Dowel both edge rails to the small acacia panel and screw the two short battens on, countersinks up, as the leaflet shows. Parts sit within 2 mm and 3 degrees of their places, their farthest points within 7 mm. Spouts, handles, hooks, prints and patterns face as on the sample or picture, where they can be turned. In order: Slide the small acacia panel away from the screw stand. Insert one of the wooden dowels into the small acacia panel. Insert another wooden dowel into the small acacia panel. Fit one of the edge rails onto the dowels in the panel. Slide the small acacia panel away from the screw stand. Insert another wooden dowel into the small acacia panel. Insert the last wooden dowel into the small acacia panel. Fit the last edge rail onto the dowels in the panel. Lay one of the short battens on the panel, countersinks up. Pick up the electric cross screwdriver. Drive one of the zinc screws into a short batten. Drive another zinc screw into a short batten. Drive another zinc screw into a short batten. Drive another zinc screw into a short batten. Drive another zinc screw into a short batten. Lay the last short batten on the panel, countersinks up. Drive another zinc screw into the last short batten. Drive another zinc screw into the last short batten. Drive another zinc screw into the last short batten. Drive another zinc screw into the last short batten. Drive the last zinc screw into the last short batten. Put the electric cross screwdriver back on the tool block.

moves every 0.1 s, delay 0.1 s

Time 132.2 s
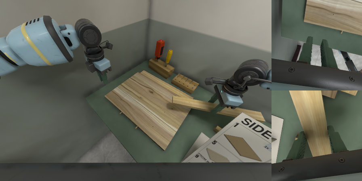C550 R591608314500600497520503598045e639535253 L463586339500600500573500432018e399535294 E500550

R451494524502481500500e473492541
R450496520502481499500e471493538
R449497517501482499500e469495536
R447496515501482500500e465496535
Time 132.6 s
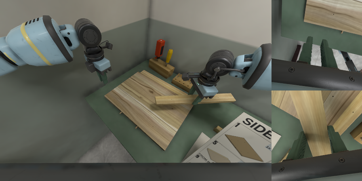C550 R570605324501600500491500600045e627532272 L462586339500600500573500432018e399536294 E500550

R447500513500481500500e463499533
R447500512500482500500e461497530
R446500511500482500500
R446499511500482500500
